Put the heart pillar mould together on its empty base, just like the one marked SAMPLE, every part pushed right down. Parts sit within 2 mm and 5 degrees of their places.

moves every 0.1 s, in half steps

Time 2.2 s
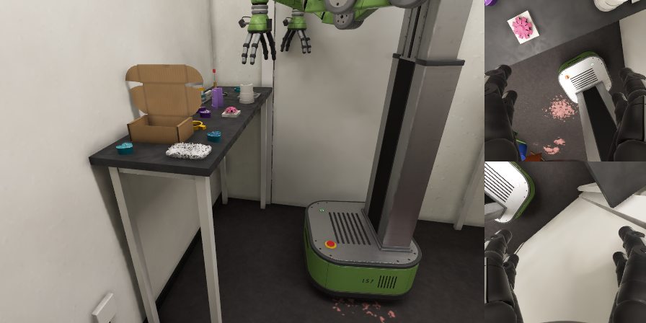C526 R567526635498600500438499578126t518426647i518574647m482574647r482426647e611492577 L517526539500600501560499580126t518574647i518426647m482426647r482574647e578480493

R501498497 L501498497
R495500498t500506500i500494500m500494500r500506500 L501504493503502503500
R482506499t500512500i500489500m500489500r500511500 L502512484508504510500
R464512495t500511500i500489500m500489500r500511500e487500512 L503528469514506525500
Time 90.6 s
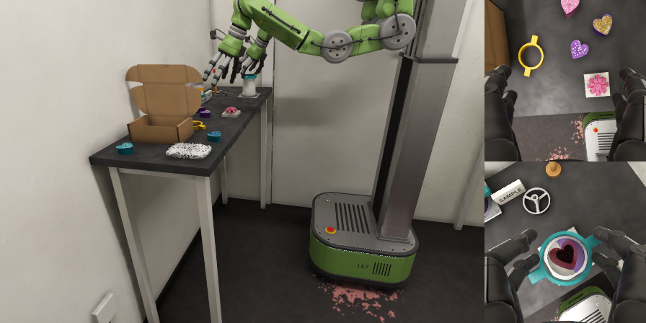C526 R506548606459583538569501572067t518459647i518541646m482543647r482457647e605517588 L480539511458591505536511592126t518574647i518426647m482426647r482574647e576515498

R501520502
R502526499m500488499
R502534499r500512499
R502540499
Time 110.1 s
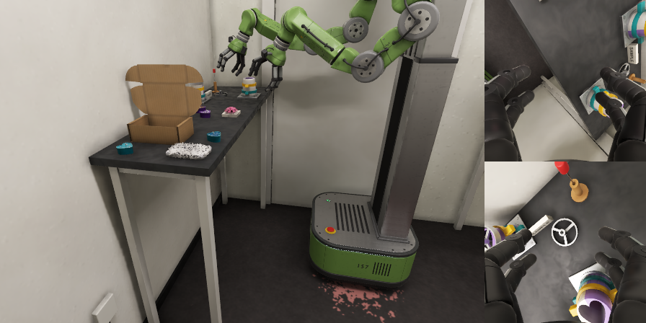C526 R481546617454589506564528571081t518452647i518548647m482548647r482452647e582516600 L520548550457586527438449560085t518551647i518449647m482450647r482550647e605530497

R449536481537420490500
R459542484534428493500
R472542490526444496500
R485534495517462500500
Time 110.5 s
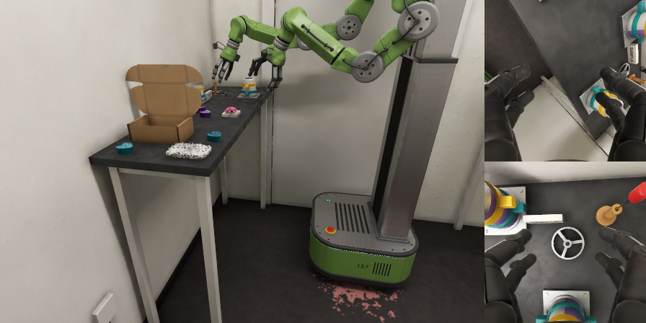C526 R472555614457590505520504598081t518452647i518548647m482548647r482452647e574512599 L520548550457586527438449560085t518551647i518449647m482450647r482550647e605530497

R496520500509480501500
R501510502
hold
hold
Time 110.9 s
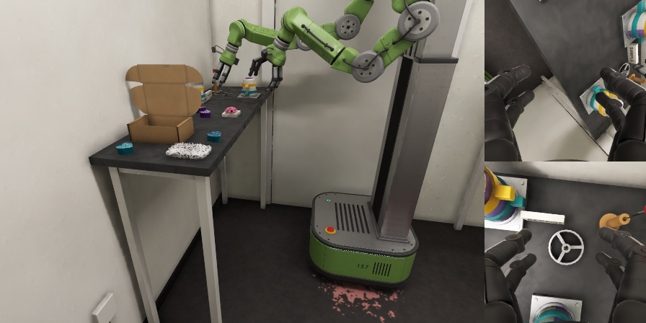C526 R471558614457590505511500599081t518452647i518548647m482548647r482452647e573512599 L520548550457586528438449560085t518551647i518449647m482450647r482550647e605530497

hold
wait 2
L503500501
hold
hold
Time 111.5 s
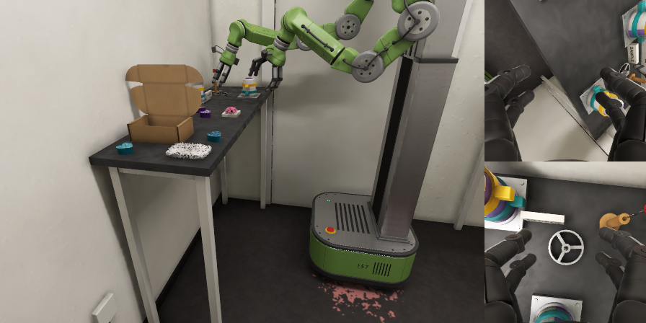C526 R471558614457590505511500599081t518452647i518548647m482548647r482452647e574513599 L520549550457586528438449560085t518551647i518449647m482450647r482550647e605530497

R502502499
R497520499500498500500
R494540500
R494550500
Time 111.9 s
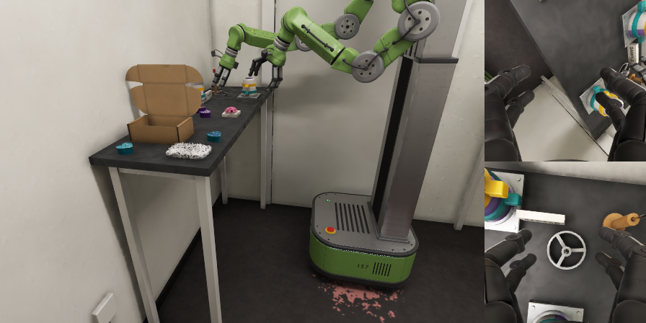C526 R470564614457590504510500599081t518452647i518548647m482548647r482452647e573513599 L520549550457586528438449560085t518551647i518449647m482450647r482550647e605530497

R494550500
R497536499501500502500
R498520501
R502510499
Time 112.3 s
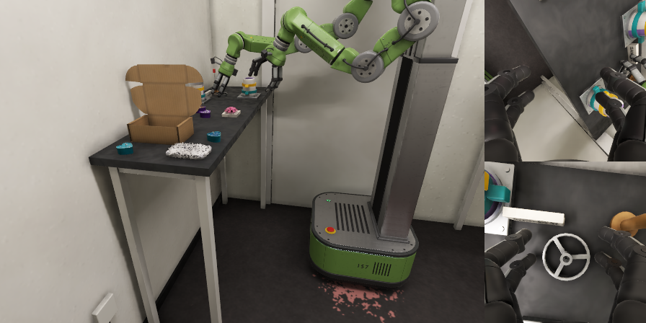C526 R469571614457590505510500599081t518452647i518548647m482548647r482452647e572515599 L520549550457586528438449560085t518551647i518449647m482450647r482550647e605530497

hold
hold
hold
R500498500t500506500i500495500m500495500r500505500
Ri500489500m500490500r500511500
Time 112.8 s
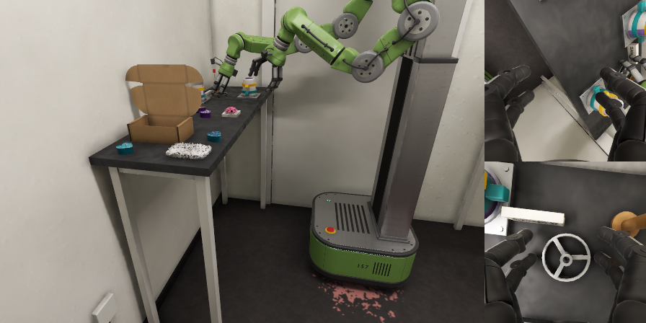C526 R468571614456590505510500599075t518455647i518546647m482546647r482454647e572515599 L520549550457586528438449560085t518551647i518449647m482450647r482550647e605530497

Rm500490500
Rt500504500i500495500m500496500r500505500
Rt500504500i500498500m500500499r500500499
Rt500504500i500499500r500499500
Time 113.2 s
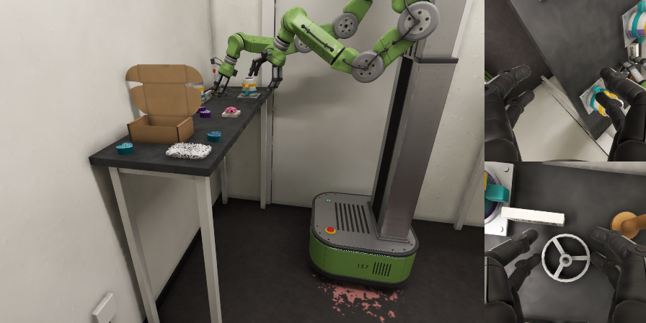C526 R468571614456590505510500599062t518460647i518539647m482541647r482459646e572515599 L520549550457586528438449560085t518551647i518449647m482450647r482550647e605530497

Rt500503499i500492499m500492499r500508499
Rt500509499i500483497m500482498r500518498
R502494499t500512498i500479495m500477496r500523496
R502484499t500498501i500507501m500498500r500502500
